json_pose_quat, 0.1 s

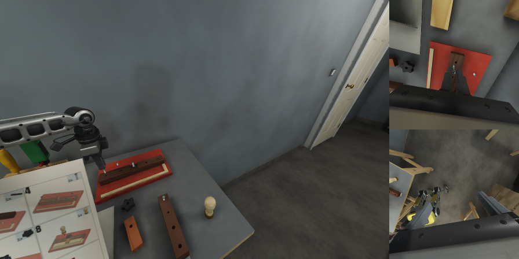R 301 -436 443, 0 0 -100, 0 -100 0, 110. L 387 495 108, 0 0 -100, 69 72 0, 10. Base. Head 17 29. Camera 127 27 484, 84 26 -48, 29 -96 0
{"right": {"position": [0.301, -0.436, 0.443], "rotation": [0.000, -1.000, 0.000, -0.001], "gripper": 0.110}, "left": {"position": [0.387, 0.495, 0.108], "rotation": [0.001, -0.373, -0.928, 0.002], "gripper": 0.010}, "base": [0.000, 0.000, 0.000], "head": [0.298, 0.503]}

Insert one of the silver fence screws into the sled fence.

{"right": {"position": [0.301, -0.436, 0.442]}, "left": {"position": [0.387, 0.501, 0.095], "rotation": [0.001, -0.374, -0.927, -0.001], "gripper": 0.000}}
